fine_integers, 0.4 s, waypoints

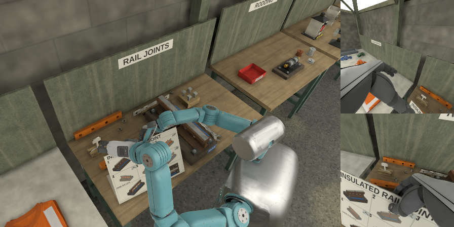R 615 79 249, 0 54 -84, 82 -47 -31, 21, tips 15 29 124, 24 64 126, 6 65 125. L 549 331 604, 45 -54 -71, -77 -64 0, 96, tips 15 12 123, 21 -106 124, 4 -106 125. Base. Camera 192 715 1329, 28 -62 -74, -87 -49 8
61528,7899,24921,-23090,-12178,-3563,2068,1538,2892,12428,2362,6383,12568,597,6537,12514,54855,33143,60387,23882,-11125,9894,9600,1515,1194,12311,2122,-10564,12425,410,-10618,12530,0,0,0

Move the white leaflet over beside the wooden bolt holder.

61530,7890,24960,-23087,-12181,-3566,696,1547,3532,12430,2368,5430,12580,597,5751,12521,54841,33169,60412,23881,-11123,9895,9600,1513,1192,12311,2122,-10561,12426,410,-10614,12531,15,20,-1
